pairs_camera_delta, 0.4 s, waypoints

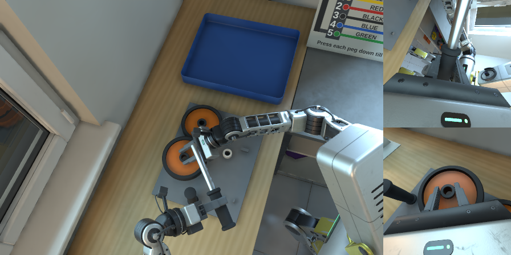R -24 101 1233, -72 47 51, -33 -88 35, 35. L 74 203 949, 85 -25 46, 35 -37 -86, 32. Base. Camera 1246, -9 -42 -90

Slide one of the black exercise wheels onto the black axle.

R: position x=-17 y=-63 z=-74 rotation rx=+22.2 ry=-5.0 rz=-6.6 grip=-10 | L: position x=+0 y=+0 z=+0 rotation rx=-0.2 ry=-0.7 rz=+0.3 grip=-32 | base forward=-1 left=+0 turn_left=+0.0
